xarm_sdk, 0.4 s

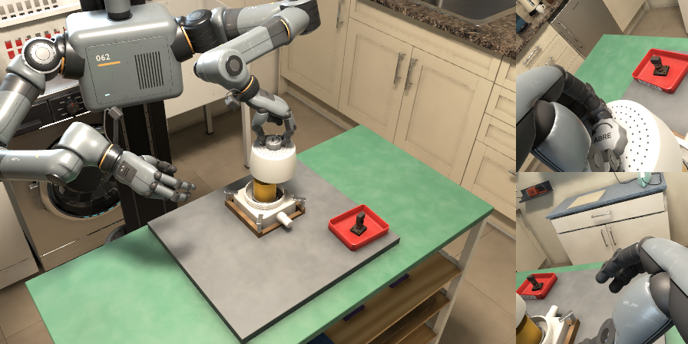R 563 22 217, -15 80 -58, 98 19 1, 69, tips 17 4 124, 27 89 125, 6 89 125, -13 40 66. L 515 267 230, 3 1 -100, -22 -98 -1, 29, tips 15 -23 123, 26 -70 125, 6 -68 124, -14 -43 57. Camera 1435 -116 945, -73 27 -63, 35 94 0
right.set_servo_cartesian([563.1, 22.4, 216.8, 179.4, -54.8, 101.4])
right.set_gripper_position(608)
right.move_thumb(16.8, 3.9, 123.6)
right.move_index(27.4, 88.9, 124.8)
right.move_middle(5.6, 89.3, 124.8)
right.move_ring(-13.1, 40.2, 66.3)
left.set_servo_cartesian([515.1, 266.9, 230.4, -179.2, -1.3, -12.4])
left.set_gripper_position(257)
left.move_thumb(15.3, -23.5, 122.7)
left.move_index(25.6, -69.8, 124.6)
left.move_middle(5.6, -68.3, 124.4)
left.move_ring(-13.6, -42.9, 56.5)

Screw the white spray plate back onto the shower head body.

right.set_servo_cartesian([562.7, 22.5, 217.0, 179.4, -54.8, 101.4])
right.set_gripper_position(605)
right.move_thumb(16.6, 3.5, 123.8)
right.move_index(27.8, 89.3, 124.8)
right.move_middle(5.6, 89.4, 124.9)
right.move_ring(-13.2, 40.2, 66.2)
left.set_servo_cartesian([521.9, 243.8, 186.7, -179.5, -1.5, -9.2])
left.set_gripper_position(128)
left.move_thumb(24.4, -73.8, 94.9)
left.move_index(23.6, -39.7, 112.6)
left.move_middle(5.6, -42.0, 111.2)
left.move_ring(-13.5, -43.0, 56.6)
